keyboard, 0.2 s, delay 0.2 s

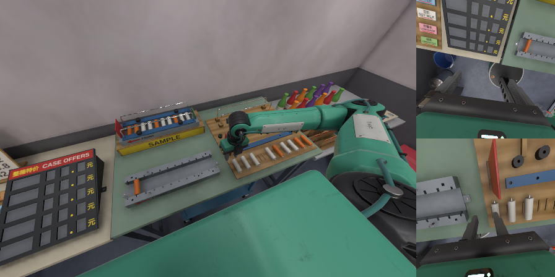R 108 549 352, 0 100 0, 93 0 37, 36. L -494 303 45, 0 100 0, 93 0 38, 110. Base. Head -22 50. Camera 1476, 0 77 64, 100 0 0

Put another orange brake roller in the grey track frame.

R> d45 f3 w14
